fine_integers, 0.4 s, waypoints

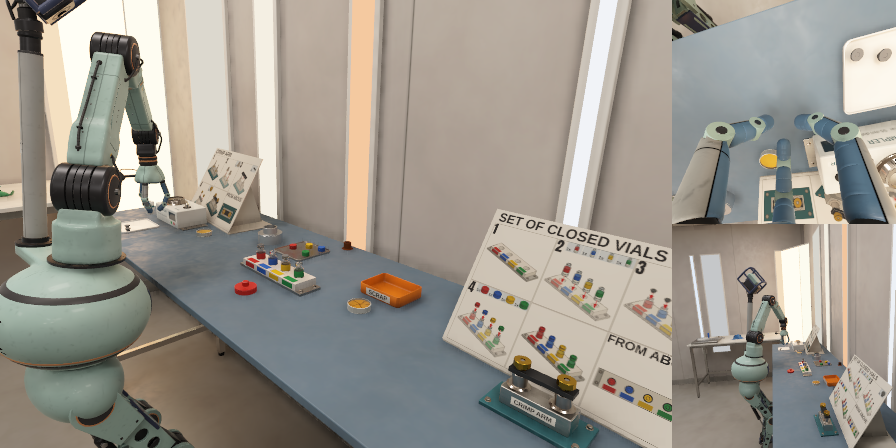R 295 348 110, 0 -1 -100, 77 64 -1, 27, tips 0 -22 146, 19 11 146, -19 10 146. Base. Camera -399 -1100 491, 72 63 -28, 66 -75 2
29539,34829,11026,-13303,-28453,106,2741,0,-2160,14603,1914,1117,14629,-1866,1040,14610,0,0,0

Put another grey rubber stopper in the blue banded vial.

27763,50826,9390,-14221,-27978,36,2763,0,-2169,14603,1917,1130,14624,-1916,1021,14601,1,-10,0
